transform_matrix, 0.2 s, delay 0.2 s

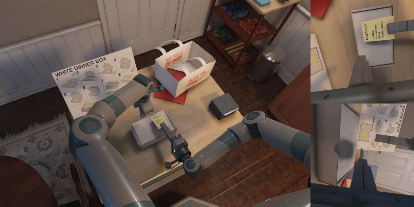R 591 -5 120, 97 0 -26, 26 0 97, 0. L 682 66 146, 0 0 -100, -100 0 0, 0. Base. Camera 227 273 1106, 43 -26 -86, -46 -89 4
right matrix: 0.006 0.256 0.967 0.591 1.000 -0.004 -0.005 -0.005 0.003 0.967 -0.256 0.120; gripper: 0.000
left matrix: -0.001 -1.000 0.002 0.682 -1.000 0.001 0.001 0.066 -0.001 -0.002 -1.000 0.146; gripper: 0.000
base: 0.000 0.000 0.000

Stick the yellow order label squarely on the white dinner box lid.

right matrix: 0.001 0.259 0.966 0.596 1.000 -0.006 0.000 0.012 0.006 0.966 -0.259 0.119
left matrix: -0.002 -1.000 0.002 0.681 -1.000 0.002 0.002 0.066 -0.002 -0.002 -1.000 0.146
